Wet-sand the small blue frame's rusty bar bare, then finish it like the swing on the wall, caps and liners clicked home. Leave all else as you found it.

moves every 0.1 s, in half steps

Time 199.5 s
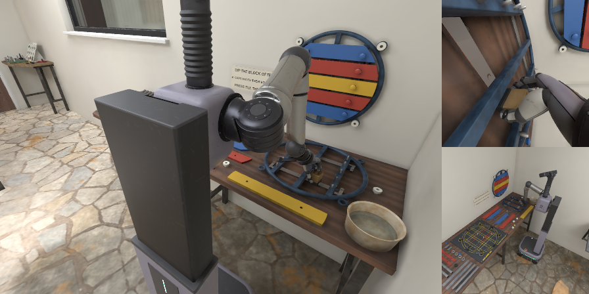C531 R593641427531591474570496571041t510510605i520563606m505564606r492536548e552528422

R564526440t507546482i498477493m499477492r499500500
R571526435t506544483i498478493m499479492
R494526499t505542485i498480494m500480493
R423528554t504539487i497482495m500482494r500501500e450512536
R439528541t503532492i498486497m500486496e481512518
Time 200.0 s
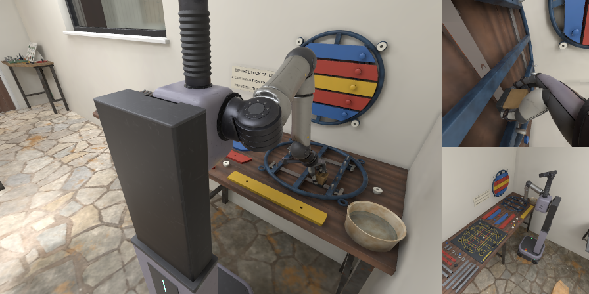C531 R597641424532591474570496571040t510511605i520563606m505563606r492536548e556528420

R496526491t504525495i499489498m500489497r499500499
R563526439t504520497i499491499m500491498
R570526433t503517498i499493499m500492498
R494526499t501515498i499494499m500494498
R423526554t501517498i499493499m500493498
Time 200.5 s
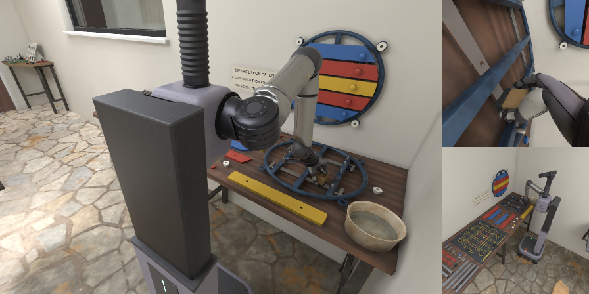C531 R599641422532591474570497572041t512509605i520563606m506563606r492536547e561528416

R437528541t502524496i499489498m499490497r500500501
R491526496t504536490i498483496m499483495r499499501
R546528452t506547482i498477493m499477492
R567528436t506545483i498478493m499478492r499500500
R556528444t505543485i498479494m499480493
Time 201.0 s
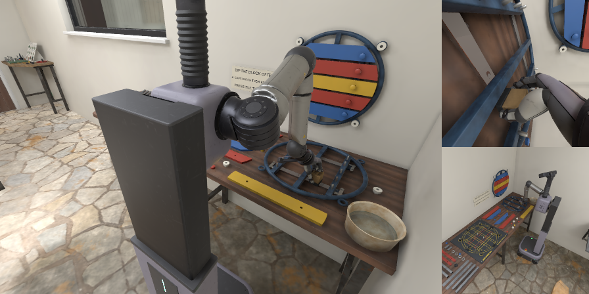C531 R597641424532591474569496572040t511510605i521562606m505563606r491535547e559528418

R537528460t505539487i497482495m499482493
Rt503532492i498486497m500486496r500501500
Rt503526495i498489498m500489497
Rt502521497i499492499m500492498
Rt502517498i499493499m500493498
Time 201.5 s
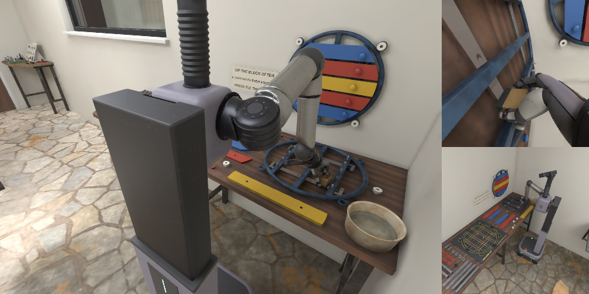C531 R601641420532591474569496572041t512510605i520563606m505563606r492536547e562528415

R485528507t501514499i499495499m500495499
R431528552t502516498i499494499m500494498r500500501e453514540
R397528578t502524496i499490498m500490497r500499502e427514555
R434528546497498507500t504536490i499483496m499484495
R504528487t507547481i498476493m499477491
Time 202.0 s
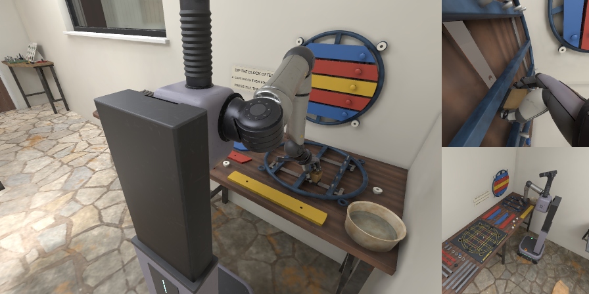C531 R593641427532591474570495571040t509511605i520563606m505564606r493536549e555528420

R569528435i498477493r499500499
R574528430t507544484i497478494m499478492
R494528499t505540486i497481494m499481493r499501499
R423528554t504533491i498485496m499485495
R439528541t503526495i499488498m500488497
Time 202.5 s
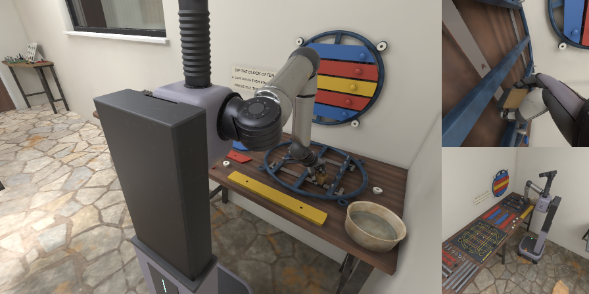C531 R597641424532591474570495571040t510511605i520563606m505564606r492536548e558528419

R496528493t503521496i499491498m500490497
R563528439t503517498i499492499m500492498
R570528433t502514498i500493499m500493498
R494528499t502518498i499492499m500493498
R423528554t502527495i499488498m500488497r500500501e440514545
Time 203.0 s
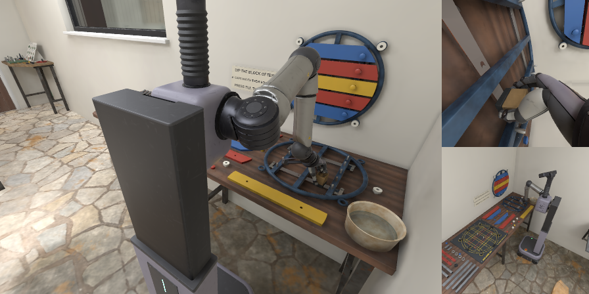C531 R599641422532591474569496572041t512509605i520563606m506563605r492536547e560528417

R439528541t504540488i498482495m499482494r500500502e462512532
R496528493t506548481i497477493m499478491r499499500e519516494
R561528439t507546482r499500499e575520455
R570528433t506543485i498479494m499480492
R494528499t504538488i499482495m499482494
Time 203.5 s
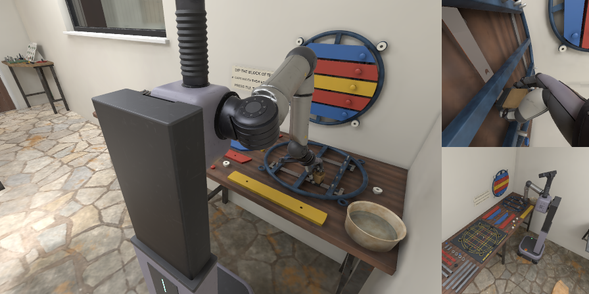C531 R598641423532591474569496572040t512511605i520563606m506563605r492536547e560528417

R423528554t503531492i499486497m499486496
R439528541497500507500t502525495i498489498m499489497
R496528493t503520497i499492499m499491498r499500499
R563528439t503516498i499493499m499492498
R570528433t502514499i499494499m500494499
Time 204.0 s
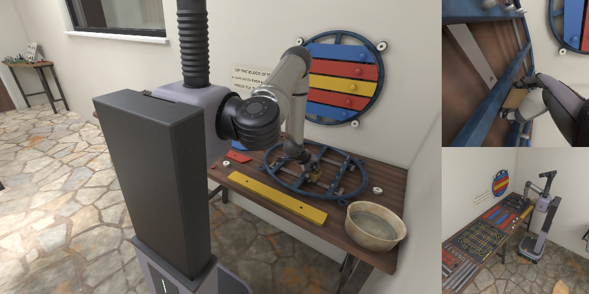C531 R595641426532591474569496572041t512510605i520563606m506563606r492536547e557528419

R494528499t501516498m500494498r500500501
R423528554t501524496i499490498m500490497r500499502e438514545
R439528541t503536490i498484496m499484495e462516532
R496528493t507548481i498477493m499477491e519518494
R563528439r499500499e573518457
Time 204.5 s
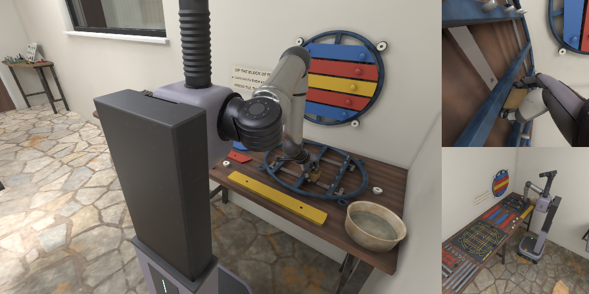C531 R593641427532591474570496571040t510511605i520563606m506564606r492535548e555528421

R570528433t507544484i498478494m499479492e573518455
R494528499t505540487i497482495m498482494e499516506
R423528554t503532492i497486497m498486496r500501499e438514545
R439528541t503526495i498489498m498489497e458514535
R495528493t504521497i499492499m499491498e516518497
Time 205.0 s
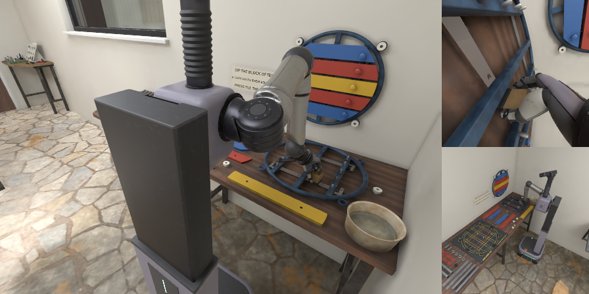C531 R593641427532591474570495571040t510510605i520563606m506564606r492536548e554528421

R561528439t503517498i499493499m499493498e573520457
R570528433t502515498i499494499m500494498e573518455
R493528497r499500501e499516506
R425528552t501523496i499490498m500491498r499499502e436514545
R441528540t503536491i498484496m499485495e458516535
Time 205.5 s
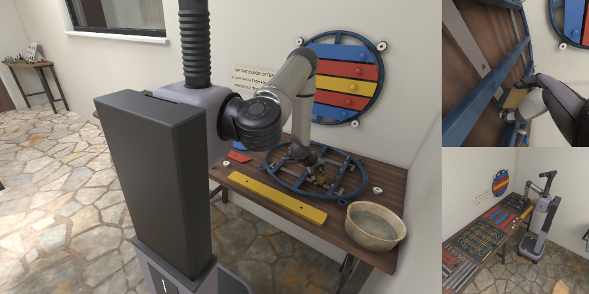C531 R597641424532591474570496571041t511510605i520563606m506564606r492536548e557528419

R496528493t506547482i498477493m499478492e516518497
R561528439t507547481m499477491r499500499e575522457
R570528433t506545482i498478493m499478491e573520457
R494528499t505542486i497480495m498481493r500501499e498516509
R423528554497502507500t504535490i497485496m498485495e436514545
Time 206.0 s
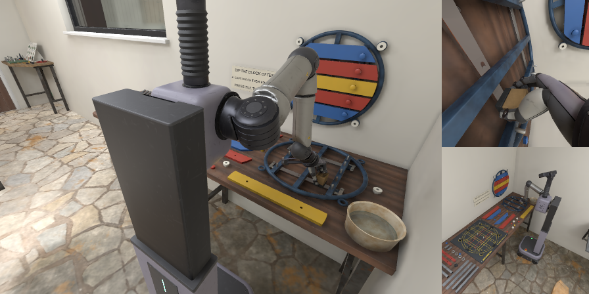C531 R599641422533591474569496572039t511510605i521562605m507563605r491535547e560529418

R439528541t503528494i498489498m498488497
R495528493t504522496i499491498m499491497
R563528439t503518498i499493499m499492498
R570528433t502515498i499494499m500494498
R494528499m500494499
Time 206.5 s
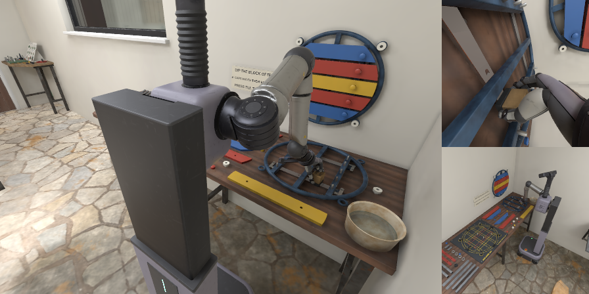C531 R598641423533591473569496572041t513509605i520563606m505563605r492536546e559529418

R423528554t501523496i499491498m500491498r499500502
R439528541t503535491i498485496m499485495
R496528493t506547482i498477493m499478491
R561528439t507547481m499477491r499500499
R570528433t507546482m499478491
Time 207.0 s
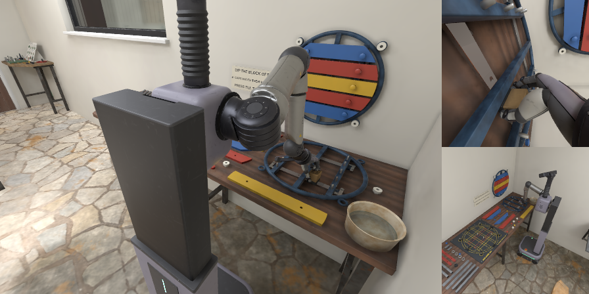C531 R594641427533591474570496572040t511511605i521562605m506563606r492536548e556529420

R494528499t506543485i497480495m498480493
R423528552t504536490i497484496m498484495r500500499e437514543
R439528541t503528494i497488498m498488497e461514530
R491528496t504523496i498491498m499490497e519516494
R546528452495498507500t503518498i499493499m499492498
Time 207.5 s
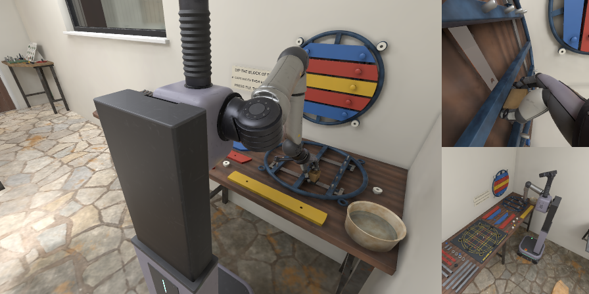C531 R593641427532591474570495571040t511510605i520563606m506563606r492536547e553529421

R567528436t502516498i499494499m499493498
R558528444t501516498m499494499r499500501
Rt501522497i499491499m499492498
Rt502534491i498485496m499486495r500500502
Rt504547483i497478494m499479492
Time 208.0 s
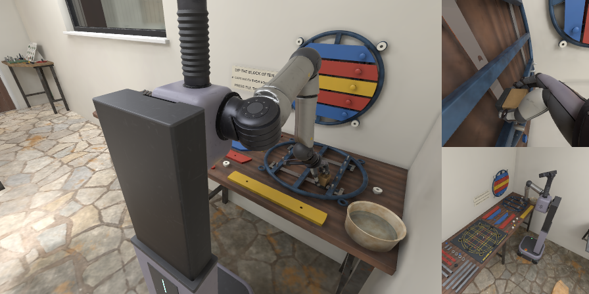C531 R601641420533591474569496572041t513509605i520562606m505563605r492536547e561529417

Rt505548481i497477493m499478491r500500501
Rt505546482i498478493m499479492
R487528505t504541486i498481494m500482493r499501500
R433528552t503534491i498485496m500485495
R399528577t502527495i499488498m500488497
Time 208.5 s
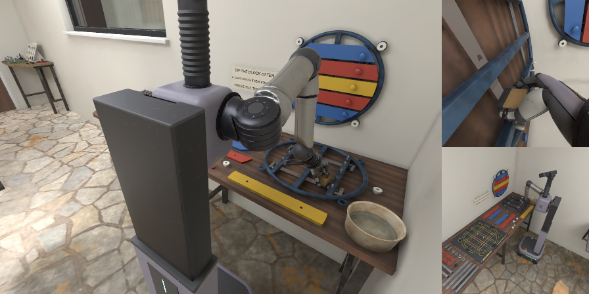C531 R600641421533591473570495571040t512510605i520563605m505563605r492536547e559529418

R434528548t502522496i499491498m500491497r499500499
R502528487t502518498i500492499m500492498
R569528435t502515498i499494499m500493498
R574528430t501518498i499492499m500492498r499500500
R493528497t501527495i499489498m499489497r500500502
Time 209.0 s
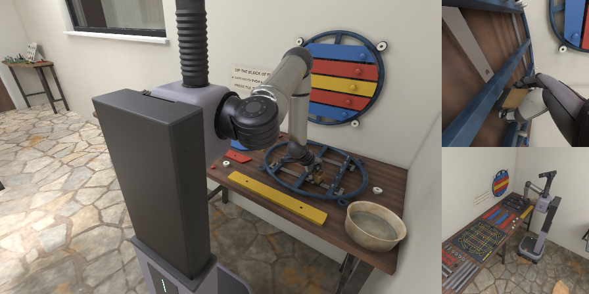C531 R598641423533591473569496572041t513509605i520562606m506563605r492536546e558529419

R423528552t503540488i498482495m499483494e454512534
R439528541497500507500t505549481i497477493m499478491e479512518
R496528493t506547482i498478493m499478491r499500500e537514480
R563528439t506543484i498479494m499480492r499500499e583518447
R570528433t505538488i498482495m499482494
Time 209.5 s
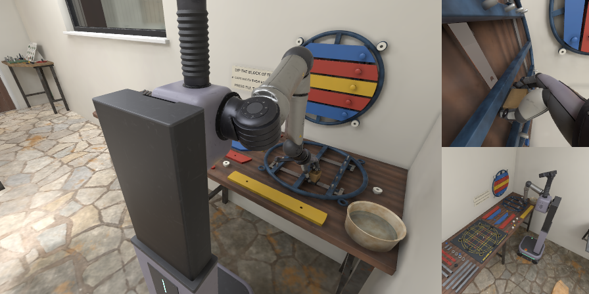C531 R595641426533590473569496572040t512510605i520562606m505563606r492536547e558529419

R494528499t503531493i498486497m500487496
R425528554t501525495i499489498m500490497
R439528541t501520497i499492499m500492498
R496528493t502516498i500493499m500493498r499500499
R561528439t502514499i500494499m500493499
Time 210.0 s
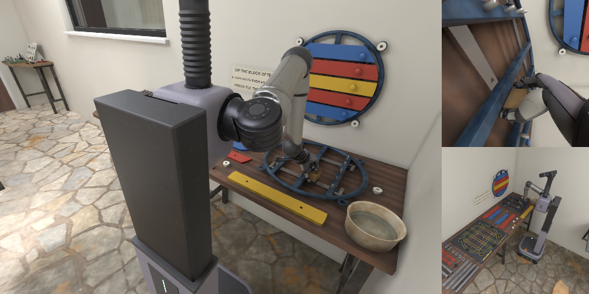C531 R593641427533591474570495571041t511510605i520563606m505564606r492537547e556528420

R570528433t502518498i499492499m500492498
R492528500t502526495i499489498m499489497r500499501e498516509
R423528554t503539488i498483495m499484494r500499502e441514544
R439528541t505549481i497477493m499478491e460516534
R496528493t506547482i497478493m499478491r499500500e517518495
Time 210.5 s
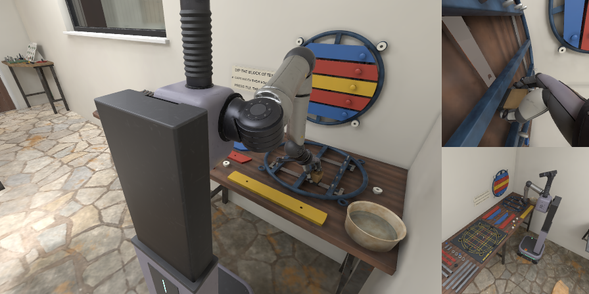C531 R593641427533591474570495571040t511511605i520562606m505563606r493536548e555528420

R561528439t506544484i498479494m499479492e571518457
R570528433t505538488i499482495m500482494r499501499e571518455
R494528499t503531493i499486497m500487496e498516509
R425528554t501525495i499490498m500490497e436516547
R439528541497500507500t501520497i499492499m500492498
